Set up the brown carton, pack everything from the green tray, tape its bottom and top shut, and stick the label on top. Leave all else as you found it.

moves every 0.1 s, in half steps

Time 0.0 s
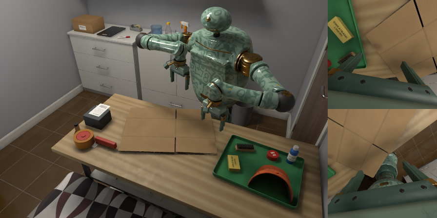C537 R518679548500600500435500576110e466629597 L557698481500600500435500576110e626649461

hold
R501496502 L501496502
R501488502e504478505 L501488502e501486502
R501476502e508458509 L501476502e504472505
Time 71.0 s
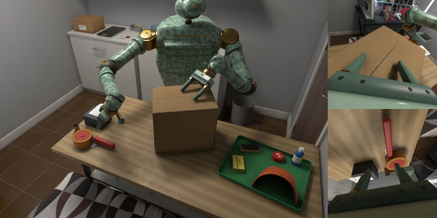C537 R415699488453585523457500410065e421648544 L527660492431553452443500582088e615678538

hold
R496514495
R492530491
R486556480498500501500
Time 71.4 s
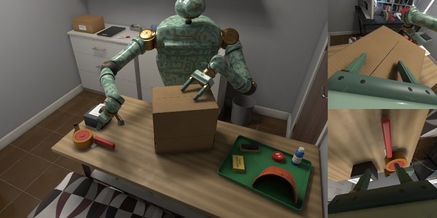C537 R414702487453585523457501410065e422650544 L527660492431553452443501582088e615678538

R481576474 L499506498
R478580477498498501500
R478572482
R480558491
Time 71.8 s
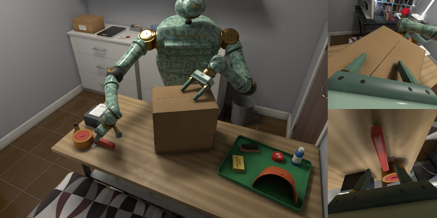C537 R409718482452585523457500410065e430657540 L527660492431553452443501582088e615678538

R483544498
R483536504
R485532507
R491520505
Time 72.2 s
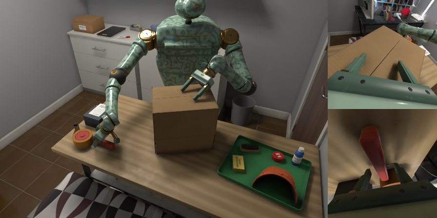C537 R406726483452585522457500410065e433659540 L527660492431553452443501582088e615678538

hold
hold
R500500500500500500460
R500500500500500500460
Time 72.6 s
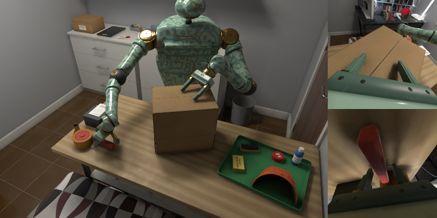C537 R406727483452585522457500410039e433660540 L527660492431553452443501582088e615678538

R500500500500500500460
R500498500500500500475
hold
hold
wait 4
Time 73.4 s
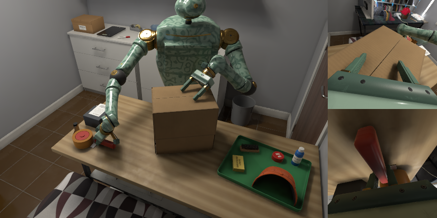C537 R406727483452585523457500410022e433660540 L527660492431553452443501582088e615678538

R499482498
R498464501
R500438503497502500500
R501412504492506496500
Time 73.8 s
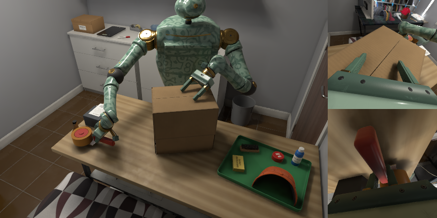C537 R405721483453586522457499410022e429658542 L527660492431553452443501582088e615678538

R503394510479516487500e429454540
R503384516465526477500e415446560
R501380517457532470500e418446570
R500378513455534470500e431448570
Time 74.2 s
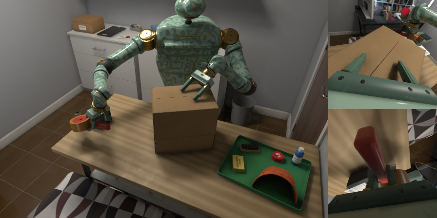C537 R406698486470595506441487420022e412647554 L527660492431553452443500582088e615678538

R498378501453534469500
R495380491452534467500
R491382479449536467500
R489382471449538467500
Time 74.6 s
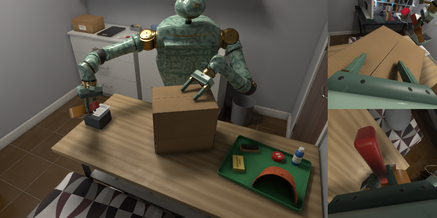C537 R405673484492597475419480446022e402639567 L527660492431553452443500582088e615678538

R486380467449538467500
R485380466449536467500
R483380467449536467500
R482380468449538467500
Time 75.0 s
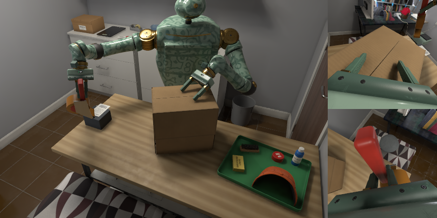C537 R402649477504581441403488477022e399634575 L527660492431553452443500582088e615678538

R480382470450536468500
R481390474455532470500
R486418480467524478500
R491446486477516485500
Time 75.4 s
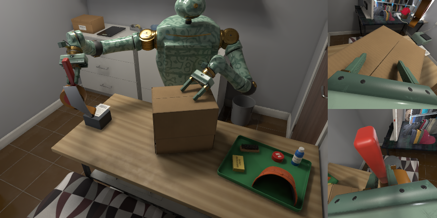C537 R398627471502557418400505501022e397632578 L527660492431553452443500582088e615678538

R498472494488508492500
hold
hold
hold
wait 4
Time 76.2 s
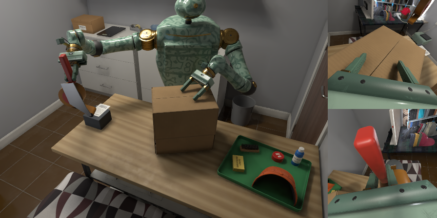C537 R398624470501553415400509504022e397632579 L527660492431553452443500582088e615678538

L499506498
R501498502 L495506497 B499501500
L493506495 B498502501
L491506495503502497500 B497503502
L488506492 B496504503
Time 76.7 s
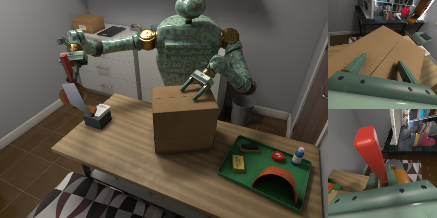C537 R399624471501553415400509504022e398632579 L527660492430554452443500582088e615678539

L483506488 B495505503
L478506489 B495506504
L477506488502502499500 B494507505
L474506485 B493508505
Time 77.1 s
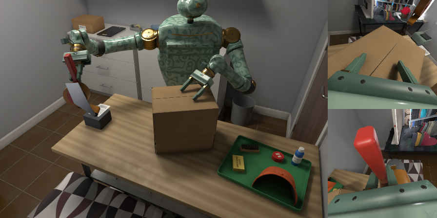C537 R403624471502553415400509503022e401632580 L527660491431554452443500582088e615677540

L472506485502502499500 B492509505
L469504484500502497500 B491509506
L468504483500504497500 B491510507
L465506482 B490511507
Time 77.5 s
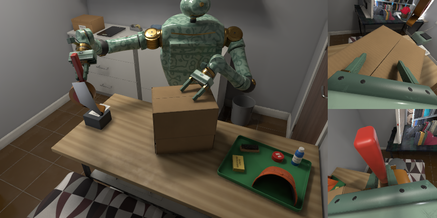C537 R410624472504553415400509501022e406632581 L526660491431554452444500583088e615676542

L462506479500502500500 B490511507
L462504479500502500500 B489511508
L459504479502504499500e460494489 B489512508
L459506479 B489513508
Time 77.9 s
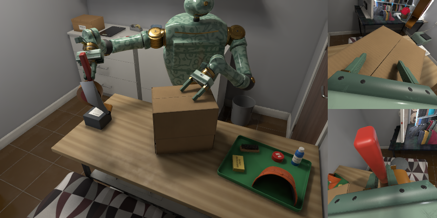C537 R418625474506553415400509499022e412632582 L526660491430554453444500583088e614675546

L459506479500502497500 B489513508
L459506479500502497500 B488512509
L459504479502504499500 B488512509
L459504479 B489512508
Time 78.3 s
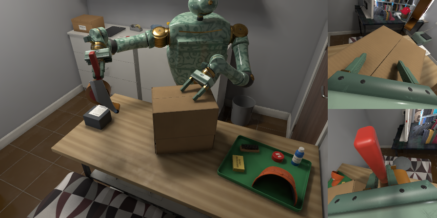C537 R428624476508553415400509496022e418632584 L527660491430554452444500583088e614672550

L459506479502502499500 B489512507
L461506478500502497500 B489512508
L461506481500502497500 B489512508
L465506482502502499500 B490511507
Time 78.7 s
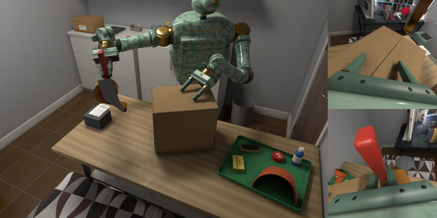C537 R436624478510553416401509494022e424632586 L527660491431554452443500582088e614668555

L468506483502502499500 B491510507
R500498500 L468506483500502497500 B491510507
L470506483500502497500 B491509506
L473504486 B492508505
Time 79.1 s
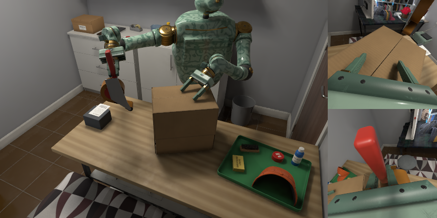C537 R443624480512553416401509492022e429632587 L527660491431554452443500583088e613665559

L474504488502502499500 B493508505
L475506489 B494507504
L481506490 B495506504
L485506491500502497500 B496505503
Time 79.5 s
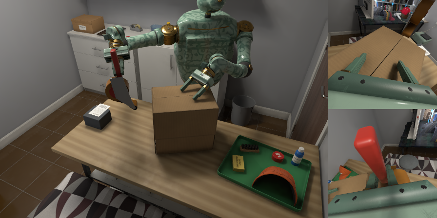C537 R448624481513553416401509491022e433632589 L527660491430554452443500582088e613662561

L488506492 B497504503
L491506495 B497502502
hold
hold
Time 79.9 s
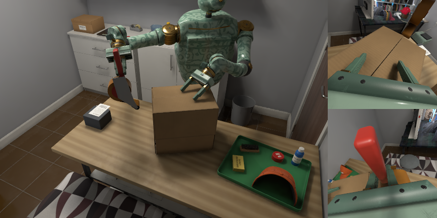C537 R450624482513553416401509490022e434632589 L527660491430554452444500583088e612660563

hold
hold
hold
hold
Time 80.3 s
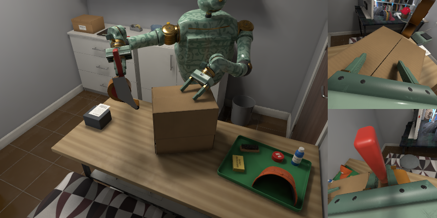C537 R450624482513553416401509490022e434632589 L527660491430554452444500583088e612660563

R514504504 L500502500500500500500
R529512504 L500506500
R552520506 L501512502
R566522508500498500500 L501518502
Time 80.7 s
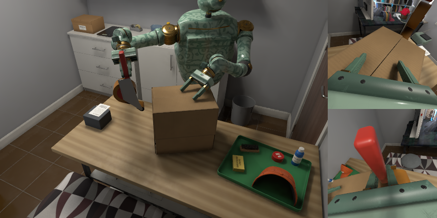C537 R458628483513553416401509490022e434633590 L527660492430553452444500583088e613661563

R563514507
R552504506
R538498505
R527498504
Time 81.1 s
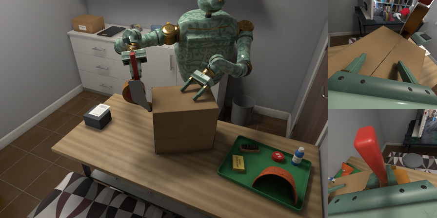C537 R467629484512553416401506490022e435634588 L527661492430553452444500583088e613661563

R524496504
R525496502
R521496501
hold
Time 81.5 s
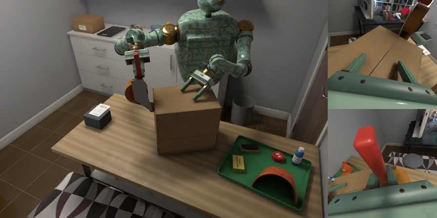C537 R470629484511553416401505490022e435635587 L527661492430553452444500583088e613661563

hold
L499510498
hold
hold
L499514498
L500516500
hold
L500516497
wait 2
